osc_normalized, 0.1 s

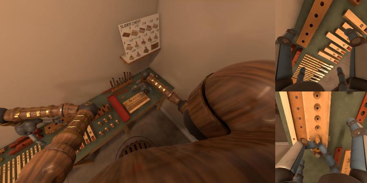R 601 -317 842, 3 6 -100, 85 -53 -1, 0, tips 0 -13 174, 116 0 177, 4 -1 165, -115 0 177. L 537 544 978, 0 0 -100, 0 -100 0, 195, tips 0 110 179, 110 0 179, 0 -110 179, -110 0 179. Base. Head -25 56. Camera 102 -27 1716, 50 -24 -83, -42 -91 0

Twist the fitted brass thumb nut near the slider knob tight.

[-0.003, -0.005, -0.001, 0.000, 0.000, 0.000, 1.00, 0.000, -0.089, 0.069, 0.089, 0.000, -0.056, 0.000, 0.107, 0.083, -0.098, 0.000, -0.060, -0.002, -0.003, 0.003, 0.000, 0.000, 0.000, -1.00, 0.000, 0.000, 0.000, 0.000, 0.000, 0.000, 0.000, 0.000, 0.000, 0.000, 0.000, 0.000, 0.000, 0.000, 0.000, 0.000, 0.000]
